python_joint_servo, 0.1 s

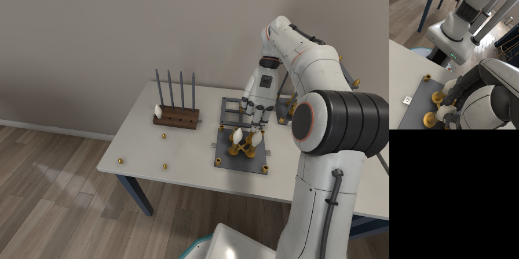R joints -20 33 66 -53 147 135, 553 184 992, 9 0 -100, -99 -12 -9, 12, tips 21 50 176, 34 82 178, 8 85 177, -14 61 80, -31 59 72. Torso joints 425. Base. Head 27 49. Camera 11 192 1487, 58 29 -76, 45 -89 0
arm.servo_j([-0.352, 0.580, 1.146, -0.917, 2.570, 2.350])
arm.gripper.move(0.012)
arm.move_thumb(0.021, 0.050, 0.176)
arm.move_index(0.034, 0.082, 0.178)
arm.move_middle(0.008, 0.085, 0.177)
arm.move_ring(-0.014, 0.061, 0.080)
arm.move_little(-0.031, 0.059, 0.072)
torso.move(0.425)
base.move(0.000, 0.000, 0.000)
head.move(0.464, 0.861)

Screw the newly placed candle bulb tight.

arm.servo_j([-0.289, 0.559, 1.176, -0.660, 2.429, 2.732])
arm.gripper.move(0.000)
arm.move_thumb(0.023, 0.063, 0.172)
arm.move_index(0.033, 0.076, 0.176)
arm.move_middle(0.009, 0.078, 0.175)
arm.move_ring(-0.014, 0.062, 0.079)
